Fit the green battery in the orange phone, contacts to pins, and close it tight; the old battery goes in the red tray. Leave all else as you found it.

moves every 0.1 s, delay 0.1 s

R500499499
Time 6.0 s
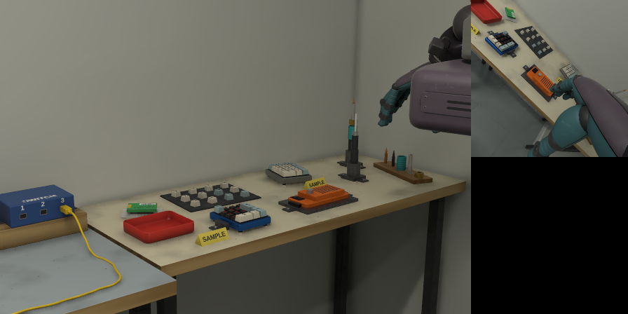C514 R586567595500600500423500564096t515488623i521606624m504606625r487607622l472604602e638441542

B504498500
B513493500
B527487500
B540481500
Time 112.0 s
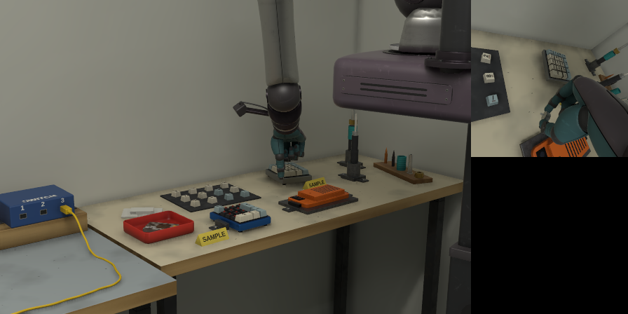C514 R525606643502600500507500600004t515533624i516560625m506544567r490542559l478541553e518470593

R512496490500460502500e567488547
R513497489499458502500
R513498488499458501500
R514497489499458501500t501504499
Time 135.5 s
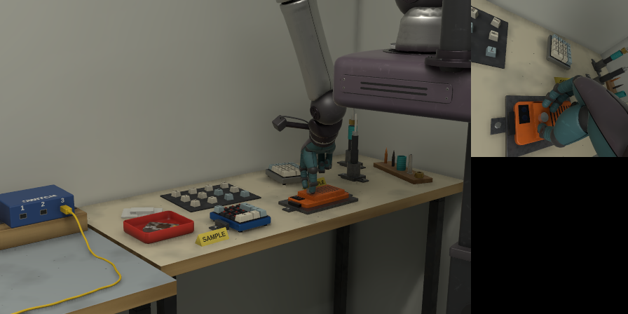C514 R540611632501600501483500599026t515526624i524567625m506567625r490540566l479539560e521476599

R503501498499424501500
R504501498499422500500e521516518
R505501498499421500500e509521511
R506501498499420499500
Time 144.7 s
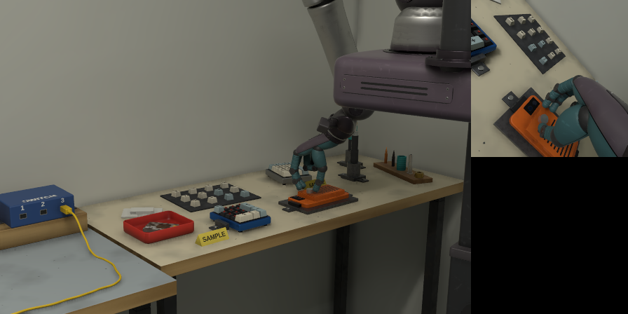C514 R539611632500600501415499553025t514527624i524567625m506568625r490540566l479539559e532479608

R506501499499421499500e494527502
R505501499500420498500e486531497
R504501500500420498500
R503500501500420499500
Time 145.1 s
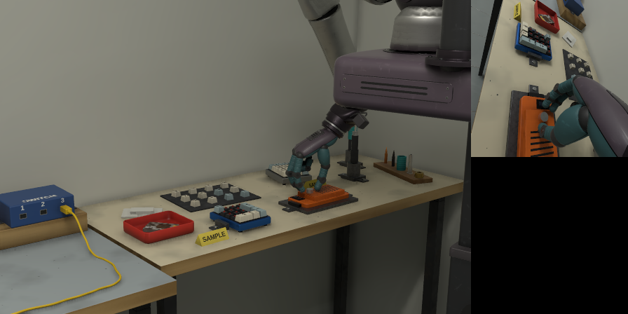C514 R540611632499600501405499470025t514527624i524567625m506568625r490540566l479539559e532486609

R502500501499420499500
R502500500499421499500
R501500500500421499500
R500500500500421499500
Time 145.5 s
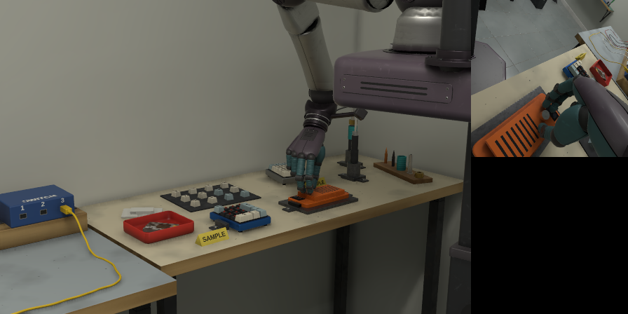C514 R540611632499600500473500404025t514527624i524567625m506568625r490540566l479539559e522497603

R499499500500426499500
R499499500500434499500t501502500i500499500m500497500
R499500500500453499500t501504500i500496500m500495500
R500501500500472499500t500504500m500495500
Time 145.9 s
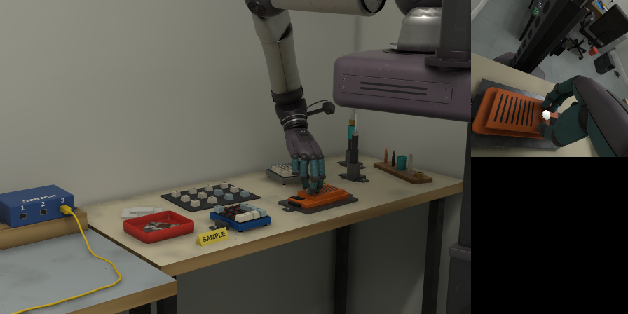C514 R540611632499600500540500408023t515528624i524566625m506566625r490540566l479539559e513500595

Rt500504500i500496500m500495500
R501501500t500503500i500496500m500495500
Rt500504500i500496500m500495500
Rt500504500i500495500m500500499
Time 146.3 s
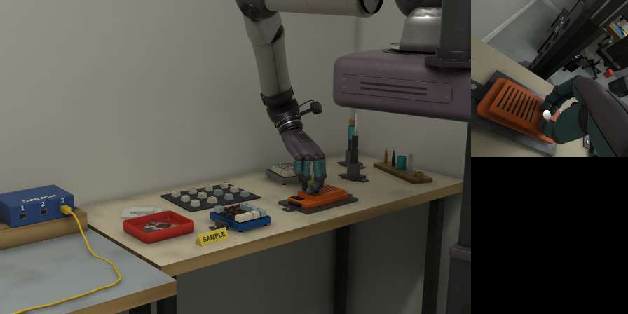C514 R540612632500600499555499416014t515532624i524561625m506561626r490540566l479539559e509501590

Rt500504500m500501499
Rt500502499i500499499m500496498
R501500500501505500500t501508497i499496498m500492498r500500498l500500498
R501500500501520500500t501514495i498492497m499489497r500500497
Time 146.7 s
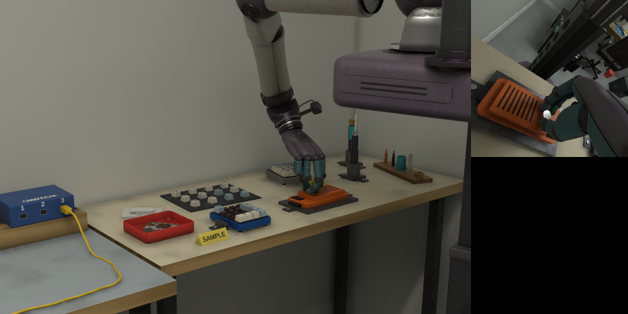C514 R540612632500600500555500416010t515536624i524560625m506561625r490540566l479539559e509501590

R502500500501538500500t502516494i498491497m499489496l501500497
R502500500500557501500t502518493i498491497m499489495r500500497
R502500500500569501500t502520492i498490497m500488495r500500497l501501498
R502499500500576501500l500500498
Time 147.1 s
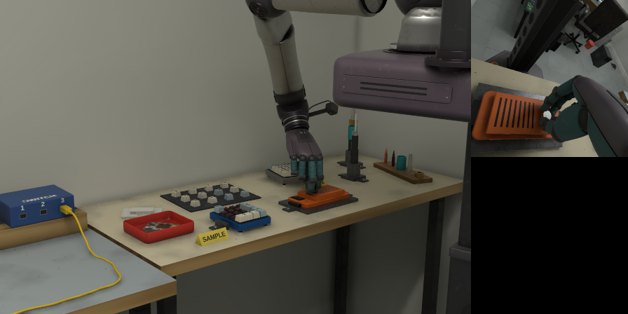C514 R540612632501600501516500401007t516537623i523558625m506559625r490540562l479539556e513501596

R502499500500579501500i498490496m500488495r500500497l500500498
R501500500500580501500l500500498
R501500500500580501500
R501499500500580501500r500501498l500501498
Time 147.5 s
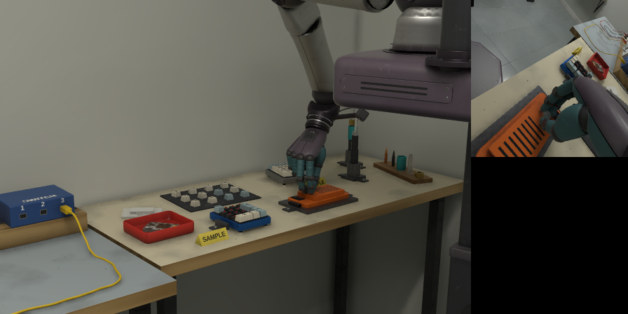C514 R541612632500600500436500423007t516537624i524558625m507559625r490540559l479540553e524495605

R501499500500580500500
R501499499500580500500
R501499499500580500500t499520492r499501499l500501499
R500499499500580500500
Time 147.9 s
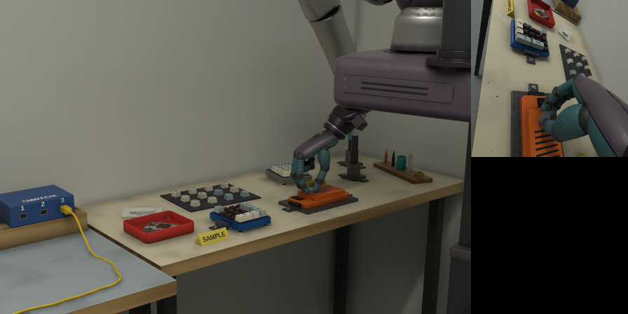C514 R540612632500600500400500499006t518536624i524558625m507557625r491541557l479540552e532486609

R500499499500580500500
R500499499500578500500i498491497m499491496r500501499e482484485
R501499499500577499500e458493469
R501499500500574499500e447498459
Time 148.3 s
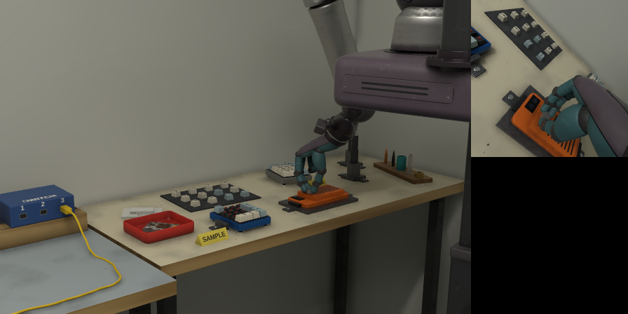C514 R540612631500600499443500582007t517535624i523557625m506557625r490542556l478541551e529478606

R501499500501572499500t498521492i499493497m499492496r500501499
R501499500501566499500
R501499500501561500500t498520492i499494497
R502499500501557500500
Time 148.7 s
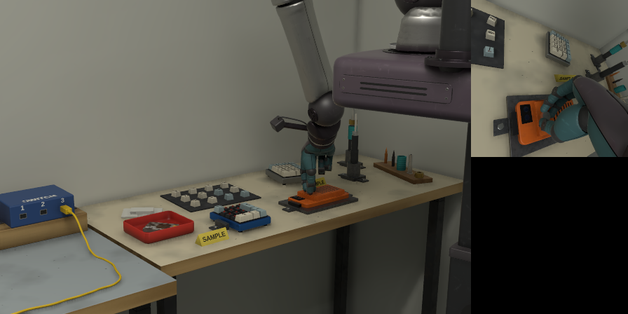C514 R540612631500600499506501600007t516535624i524557624m506557625r490543556l478541551e516478595

R502500500501552500500
R501500500500547500500t499522491e435565389
R499499500501543501500
R498499501501542501500
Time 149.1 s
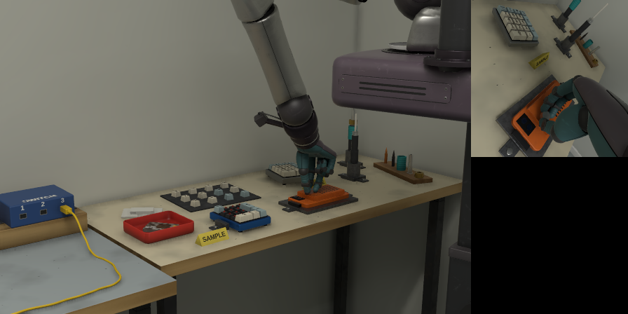C514 R540612631500600499559501581006t516535624i524557624m506556625r490543556l478541551e498485572

R498498502501549500500
R499499502500558500500
R500499502500568499500
R500499502500574498500m500489495
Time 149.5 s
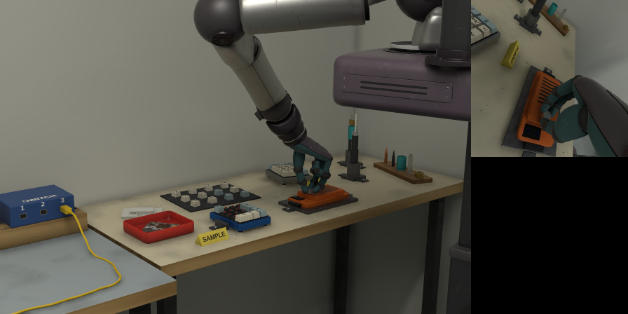C514 R540612631498600500592502538006t514536623i524557624m506558625r490543556l478541551e491511548

R501499502500577498500e518512560
R501499501499579499500
R502499501499579500500e530499575
R502499501499580500500
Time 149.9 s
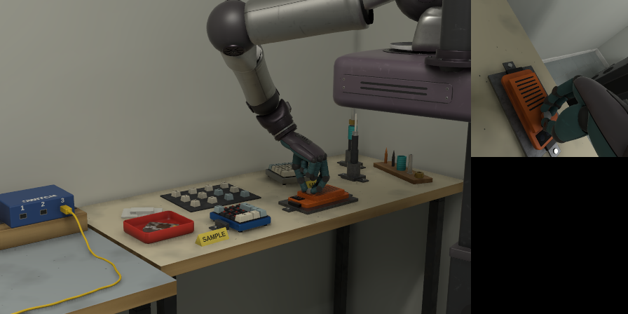C514 R540612632500600501590500456006t513537623i524557624m506559625r490543556l478541551e496516563

R502499501499574500500
R501499501499566500500t503518493m499489495e532491552
R501499501500548501500t501508497i499497499m500495498
R501498500500528501500t500499500i500501500m500501500
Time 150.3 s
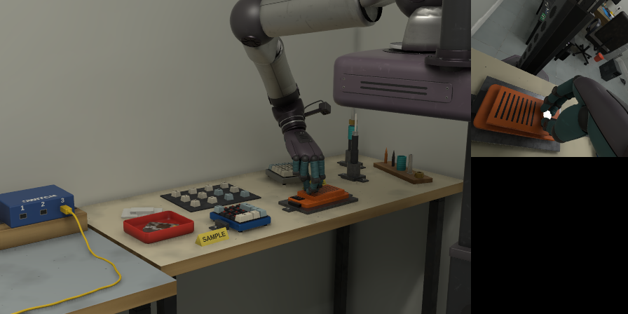C514 R540612632501600500532500405007t513537623i524557624m506559625r490543556l478541551e506514585

R500498500t500497500i500502500m500502500
Rt500495500i500504500m500504500
Rt501492500i500507500m500506499r500499502l500499502
Rt501493501i499508501r500498506l500498505
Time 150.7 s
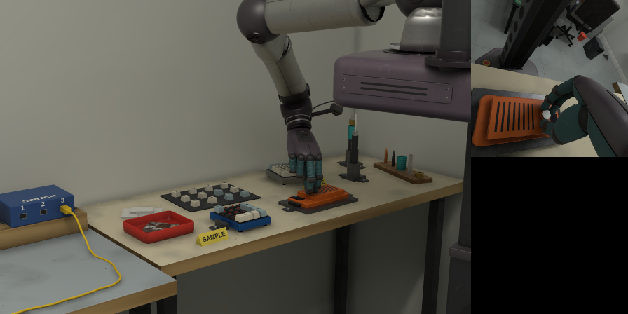C514 R540612632500600500516500401015t513533623i524562625m506563625r490543556l478541551e509512589

Rt501495501i499505501m500503500r500499505l500499504
Rr500499503
R501499499500495500500i500499500r500500502l501500502
R501499499500481500500r500500502
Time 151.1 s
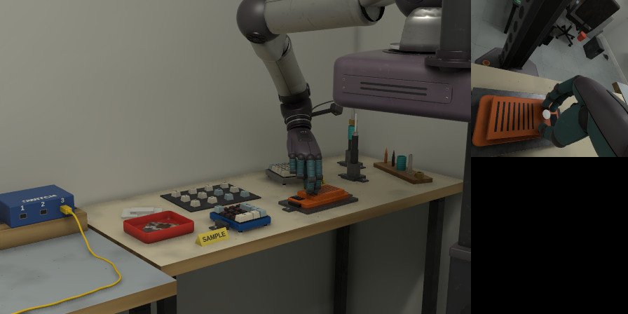C514 R540612632500600500516500401026t514527624i523568626m506568625r490541561l478540555e509512590

R500498499500463500500t501500500r500500502l500500502
R499499499500445500500r500500502l500500502e474510458
R499499499500433499500r500500502
R500499499500426499500r500500502e467512432
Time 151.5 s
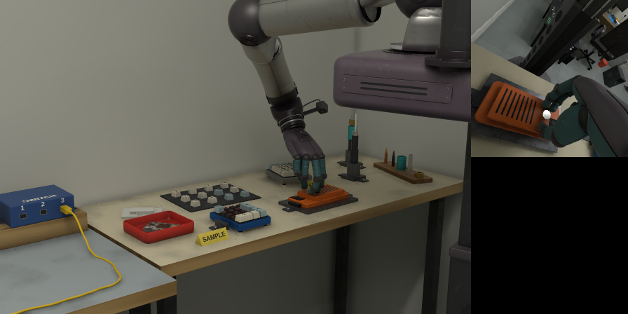C514 R540611632499600500553500415026t515527624i523567625m506568625r490541564l478540558e505513584

R500499499500423499500l500500501
R500498499500422499500r500499501
R500498499501422499500r500499501e479499429
R501498498501422499500
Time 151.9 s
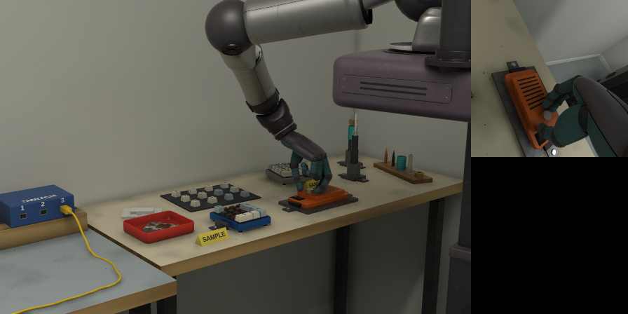C514 R539612632499600500600501493026t515527624i524567625m506568625r490540566l478540559e493515557

R501498498501426499500
R502498498501437499500e493466486
R503498499501449499500
R505499499501458499500
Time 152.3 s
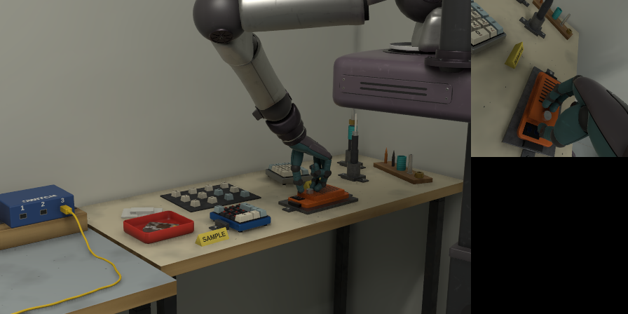C514 R539612632499600499582501557026t515527624i524567625m506568625r490540566l478540559e491509548

R507499498501462498500e531416591
R505498499501460498500e552419609
R501497501501456500500e563439602
R496497502501452502500i500501500
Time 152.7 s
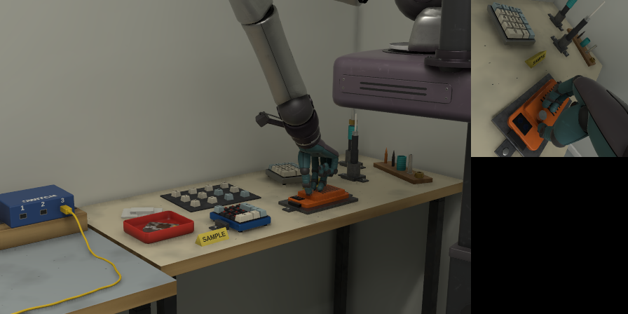C514 R542612631502600499550500586026t515527624i524567625m506568625r490540566l478540559e497486570

R495498501500447503500
R496499500500441502500
R499500499500435502500
R500500499499431502500
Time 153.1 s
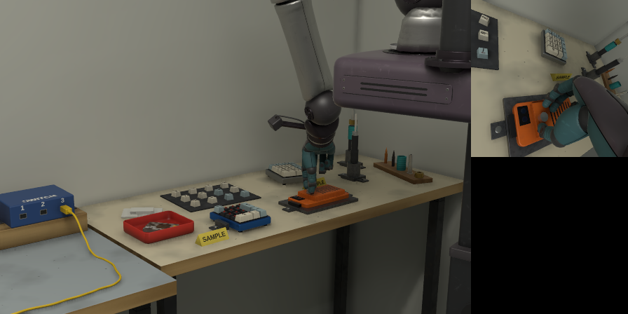C514 R540611632501600500485500599026t515527624i524568625m506568625r490540566l478540559e520477598

R502500498499428501500e544508536
R503500498499425501500
R504501498499423500500e523516519
R505502498499422500500e511521512
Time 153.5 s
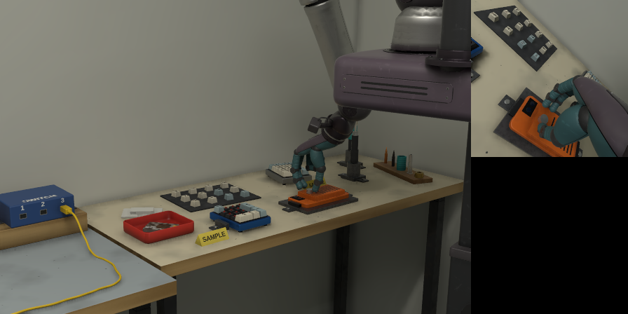C514 R539611632500600501425499566026t515527624i524568625m506568625r490540566l478540559e530478607

R506501498499422499500
R506501499499422499500
R506501500500422498500
R505501500500422498500
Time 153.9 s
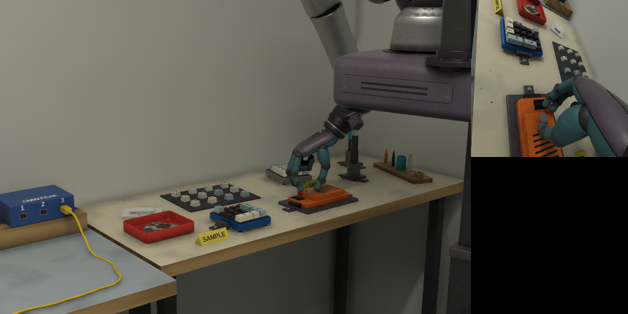C514 R540611632499600501401499487026t515527624i524568625m506568625r490540566l478540559e532484609

R503501500500422498500
R502500500499422499500
R501500501499423499500
R501500501500423499500
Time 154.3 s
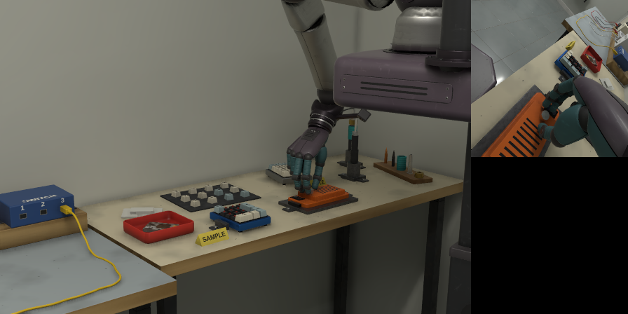C514 R540611632499600500455500411026t515527624i524568625m506568625r490540566l478540559e524495605

R500500500500423499500
R499499500500423499500
R499499500500423499500
R499499499500423499500
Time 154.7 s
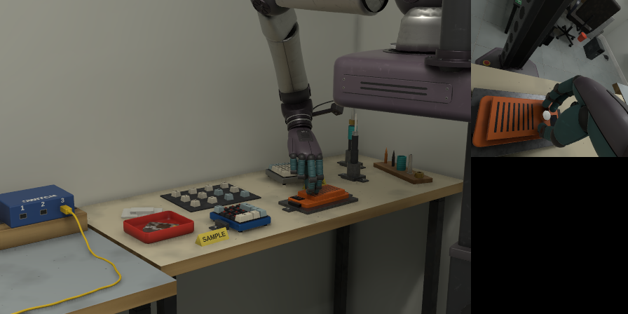C514 R540611632499600500527500404026t515527624i524568625m506568625r490540566l478540559e515499598

R499499499500426499500
R499499498500433499500
R500499499500447500500t500504500i500495500m500495500e470504448
R501500500501466500500
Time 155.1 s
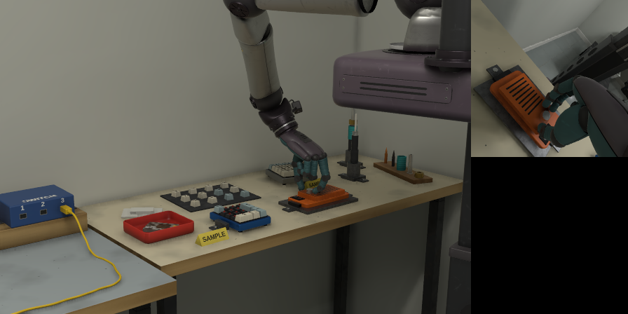C514 R540611632500600499590500457024t515527624i524567625m506567625r490540566l478540559e500500578

R501501500t500504500i500495500m500495500
Rt500504500i500495500m500495500
Ri500495500m500495500
Rt500504500i500495500m501500500
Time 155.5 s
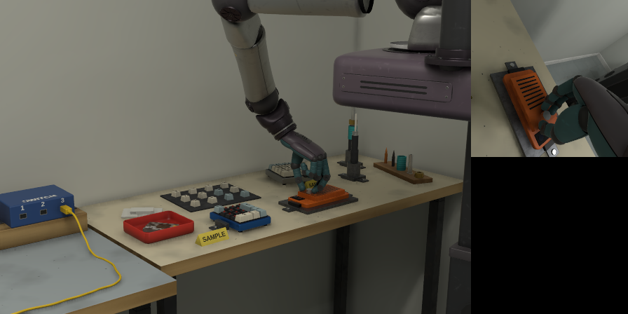C514 R540612632500600500596500471014t515532624i524561626m506561626r490540566l478540559e497501573

Rt500504500m500501500
Rt500504500i500499499
R501500500500502500500t500505498i499495498m499495498r500500499
R501500500500515500500t501511496i498492497m500491497r500500497l501500498
R502500500500532500500t501514495i498490497m500490496
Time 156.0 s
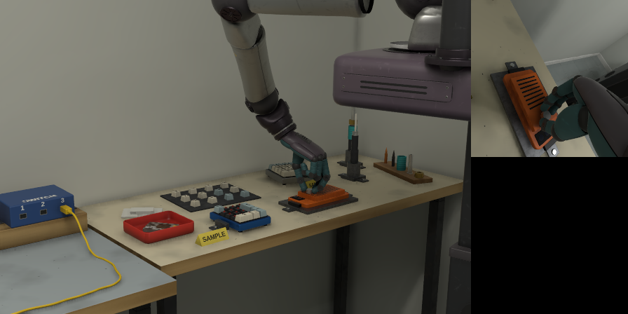C514 R540612632500600500596500471010t515536624i524559625m506562625r490540566l478540559e497502572

R502500500500551500500t502514495r500500497l501501497
R502500501500564500500t502515495i498491497r500500497
R502500501499572501500r500500497l500500498
R502500500499576501500t502517493i498490496m499490496r500500497l500500498
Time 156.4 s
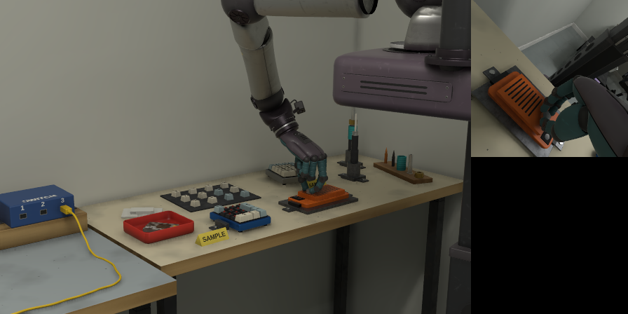C514 R540612632501600501566500425007t515536624i524557625m507560625r490540562l479540556e506503587

R501500500500577501500t502520492i498489496m499489495r500500497l500500498
R501500500500577501500t502521491m499488495l500501498
R501500500500577501500i498489496r500501498l500501498
R501500500500578501500t502520492l500501498
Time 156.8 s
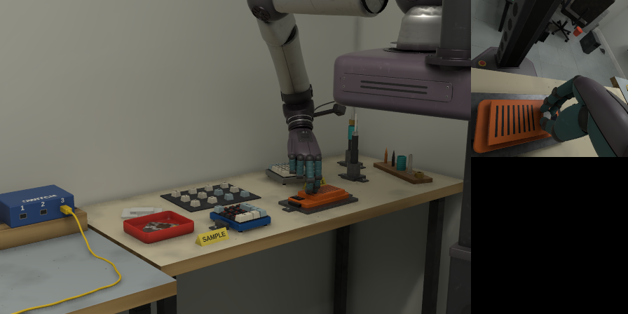C514 R540612632501600501489501401006t515537623i524557625m506559625r490540558l479541553e519500601

R501500500500578501500r500501498l500501498
R501500499500578501500
R501500499500577501500
R501500499500577500500t501519492m500490495r499502499
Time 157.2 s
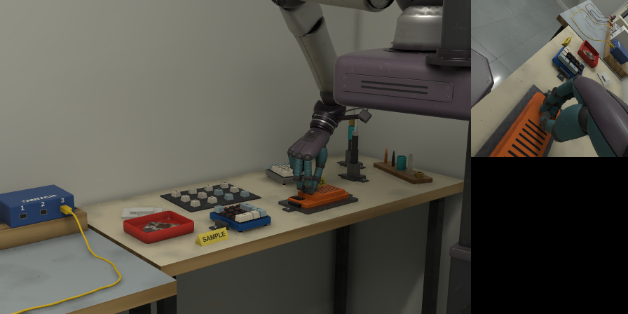C514 R541612632500600500424500435006t516537623i525557625m506559625r491541557l478542551e525495606

R500500500500578500500
R500500500501578499500
R501499500501578499500
R501499499501577499500t499521492m499492497e493479490
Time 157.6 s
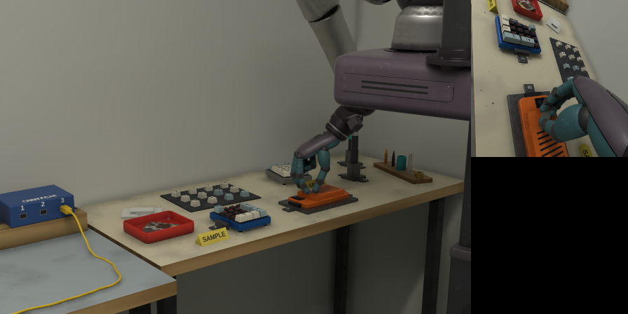C514 R540612632499600500401499515006t517536624i524556625m507558624r490543556l478542551e531485609

R501499499500576500500
R501499500500575500500e469488474
R501500500500573499500t498521492i498492497m499494497
R501499500500571499500t498520492
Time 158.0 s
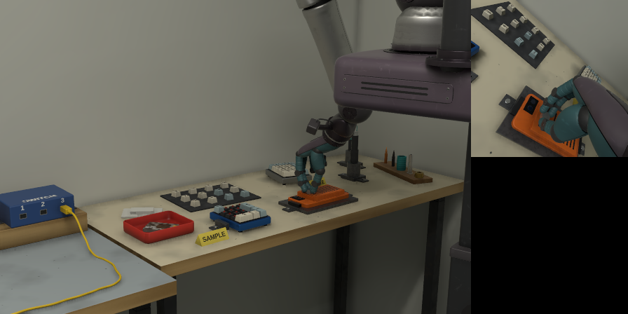C514 R540612631499600500454500589006t517535624i524555625m506557625r490543556l478542551e524478602

R501499500501566499500t498519492i498493497m500495497
R502499500501559499500t498519493
R502500499501553499500
R503500499500549499500t500523491i498493497m499493497
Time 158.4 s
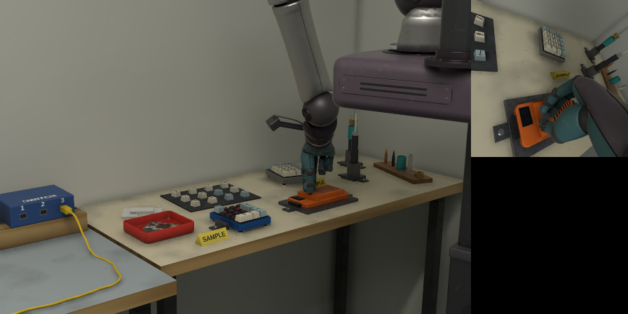C514 R540612632500600500516500599007t515534624i524555625m507557624r490543556l478542551e513478592

R502500499500545500500e435565390
R499499500500541501500t500524490i498492497
R499499500500538501500
R499499501500540500500
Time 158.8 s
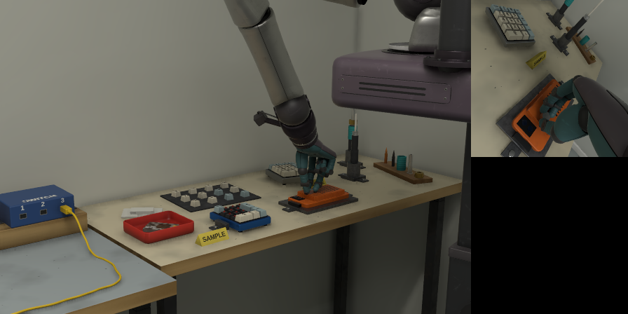C514 R540612631500600500563501578006t516535624i524555625m506557624r490543556l478542551e494491564

R499499501500551499500i498491497m500492496
R500499501500563499500
R501499501499572498500e512532532
R501500501499576498500t503521492m500489495
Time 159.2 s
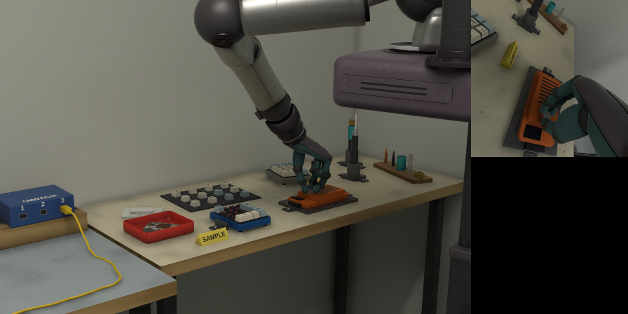C514 R540612632498600500597502526006t513537623i524555625m506560625r490543556l478542551e492515551

R502500501499577499500
R502500500499575499500e526500571
R502500500499569500500
R501500500498560500500t506519493i497493497
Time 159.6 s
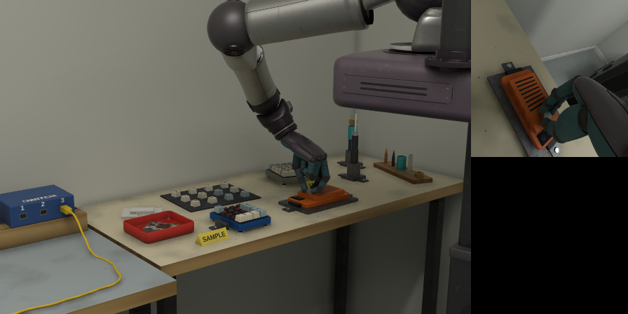C514 R540612632499600501589501455005t511537623i524554625m507561625r490543556l478542551e497516567

R501500499499551500500e525496546
R500500499499544500500
R500500499500541501500t508518493i498493497
R499499499500536501500t505512496i499496498m499492497
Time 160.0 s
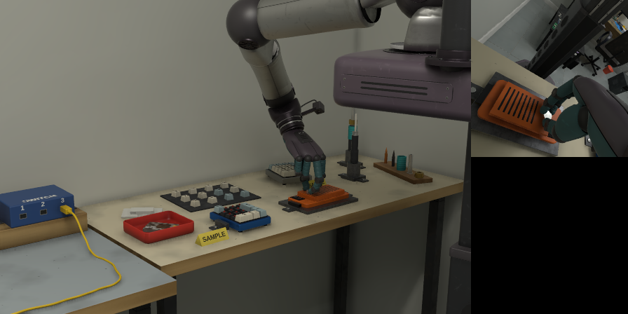C514 R541612632501600501546500411005t511537623i523554625m507561625r490543556l478542551e505515583

R499499500500525501500t501503499i500499499m500498499e511496516
R499498499t500498500i500502500m500501500
Rt500496500i500504500m500503500
Rt501493501i500509501m500505500r500500501l500500501
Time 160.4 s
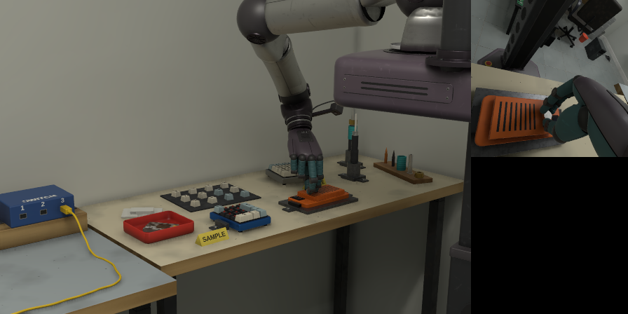C514 R541612632500600500515500401008t510536623i524556625m507564626r490543556l478542551e509513589

Rt503491501i500512500m499507499r500499504l501498503
R499499499t503493501i500512500m499503500l501497504
Rt503496501i500505500m499500500r500498506l500499504
Ri500500501m500498500r500500504l500499502
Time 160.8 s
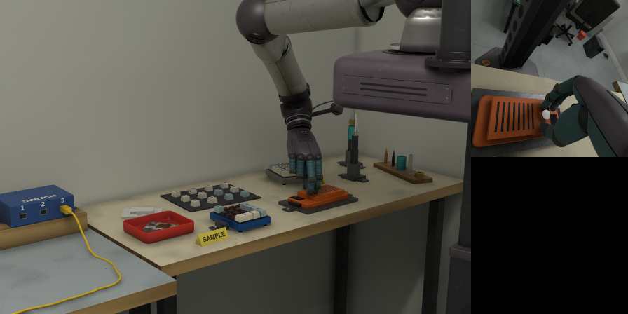C514 R540612632500600500515500401025t513528624i524567625m507570625r490542559l479540554e509513589

R501494499r500500504l500500502
R501487499t501497500i500501500m500502500r500500502
R501480499500489500500t501485500i500514500m500514500r500500502l501500502
R501478499500474500500t501483500i500516500m500516500
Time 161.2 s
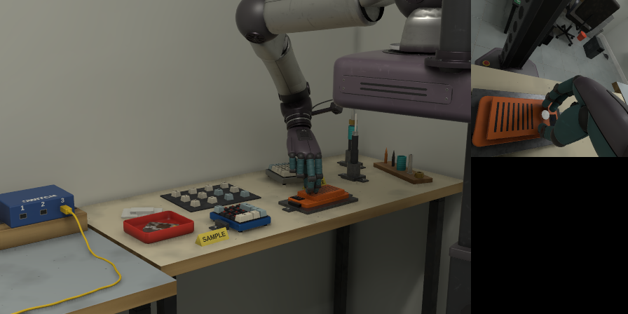C514 R540609632500600500515500401029t515525624i524569626m506569625r490541564l478540557e508511588

R501480499500459500500t500487500r500500502l500500502e478497469
R500482499500449500500r500499501e473499457
R500483499500444499500r500499501l500500501e472501451
R501483499500441499500e472500444
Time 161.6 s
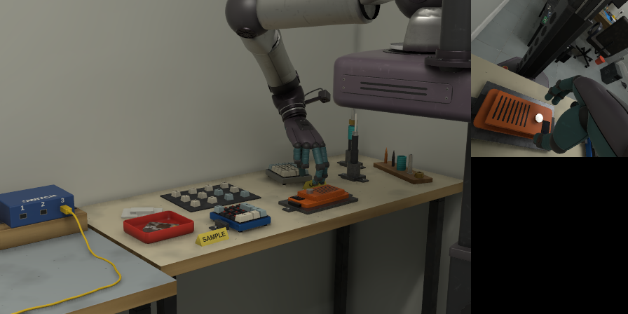C514 R540604632499600500549501413059t515510625i524584626m507584625r490541566l478539559e503509581

R501483499500441499500e475499443
R501483500500441499500
R500484499500441499500
R500484499500441499500
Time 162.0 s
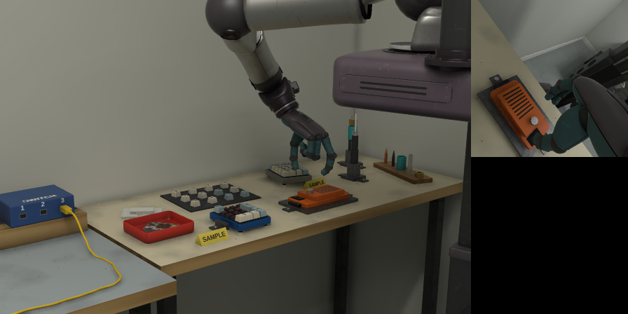C514 R540599632499600500591501459060t515509625i524584626m507584625r490540566l478539559e494509563

R501486499500447499500e489486454
R502487499500456499500e493486465
R502491500500470499500
hold
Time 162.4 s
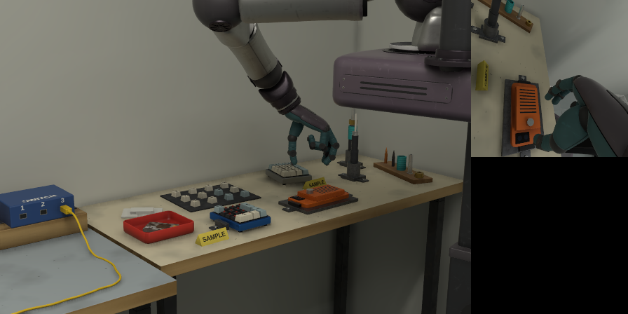C514 R540595632500600500598500518060t515509625i524584626m507584625r490540566l478539559e490504548

hold
hold
hold
hold
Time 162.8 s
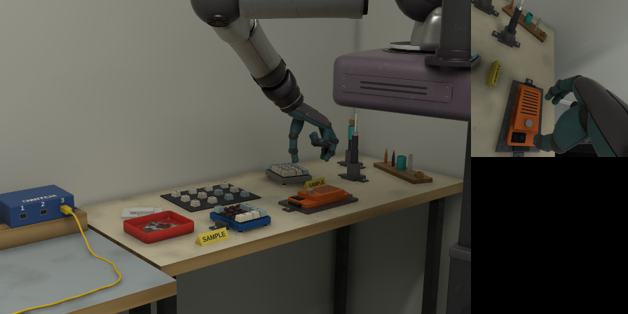C514 R540593632500600500595500532060t515509625i524584626m507584625r490540566l478539559e490502545

hold
hold
hold
hold
